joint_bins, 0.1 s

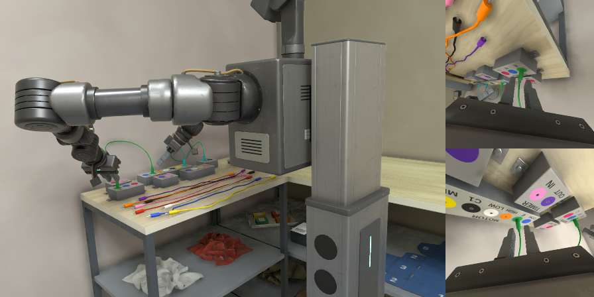R joints 93 7 -111 72 -28 -3 105, 697 63 87, 43 55 -71, -79 61 0, 19. L joints 96 61 -115 102 -23 5 83, 606 311 86, 49 -55 -68, 75 66 0, 19. Torso joints 671. Base. Camera -517 761 380, 74 -64 -18, -66 -75 -5

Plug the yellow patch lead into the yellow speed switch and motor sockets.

137 133 130 142 119 130 133 45 141 132 127 133 114 135 129 45 127 128 128 128
